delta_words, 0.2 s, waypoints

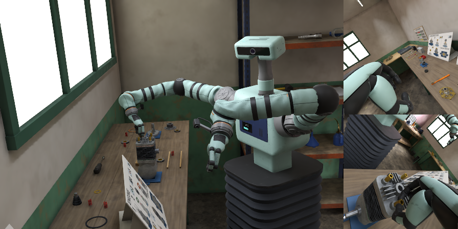R -205 665 1912, 0 100 0, 46 0 -89, 1, tips 13 29 90, 16 48 92, 5 38 52. L 71 473 1019, -31 91 -28, 0 30 96, 13, tips 14 -21 91, 14 -57 91, 6 -36 62. Base. Camera 886, -2 28 96, 100 7 0

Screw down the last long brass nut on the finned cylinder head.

R left 2 down 1 away 1 cw 2 close 1t507520487i504480485m500500500 L left 1 tipaway 0 open 1t500500500i500500500m500500500 B500500500
